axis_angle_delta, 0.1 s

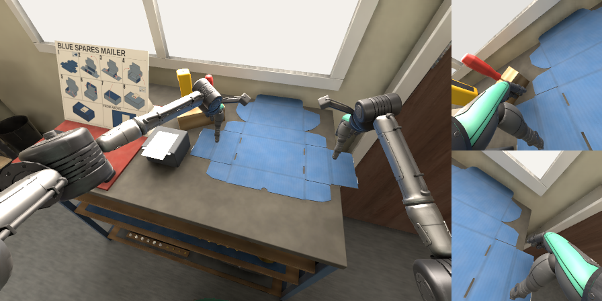R 619 -271 844, -6 2 -100, 94 -34 -6, 96, tips 15 -12 123, 21 105 124, 4 106 126, -13 107 122, -28 104 102. L 676 123 816, -6 0 -100, -99 -10 6, 96, tips 15 13 123, 21 -106 124, 4 -107 125, -12 -106 122, -28 -103 103. Base. Head 8 41. Camera 132 12 1306, 66 10 -74, 14 -99 -2

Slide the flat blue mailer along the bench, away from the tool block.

right position: 0.2 0.0 -0.7; thumb: 0.0 -0.1 0.0; index: 0.0 0.0 0.0; middle: 0.0 0.0 0.0; ring: 0.0 0.0 0.0; little: 0.0 0.0 0.0
left position: 0.1 0.0 -0.4; thumb: 0.0 0.0 0.0; index: 0.0 0.1 0.1; middle: 0.0 0.0 0.0; little: 0.0 -0.2 0.0
base: 0.0 0.0 0.0
head: -0.1 -0.1
